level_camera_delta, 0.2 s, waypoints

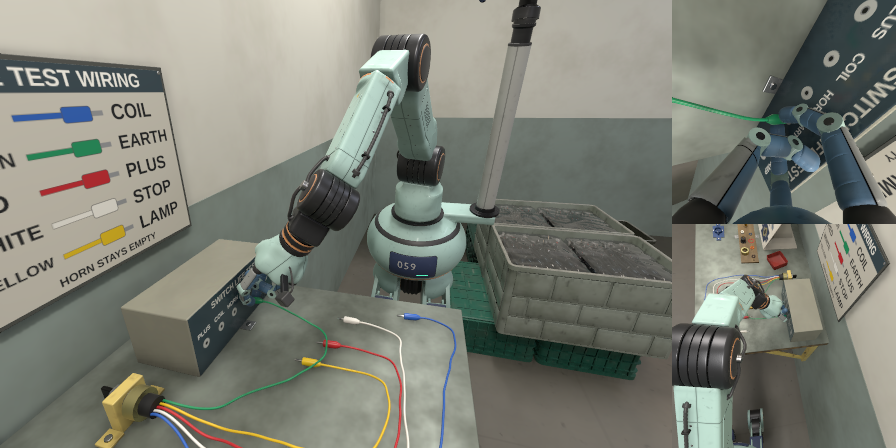R -162 351 511, -59 79 16, -76 -61 22, 17, tips 0 28 103, 10 -4 142, -9 -4 143. Base. Camera 1204, -1 38 93, 100 2 0

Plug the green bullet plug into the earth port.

R503501499500500500484t500500500i484501492m517501492 B500500500
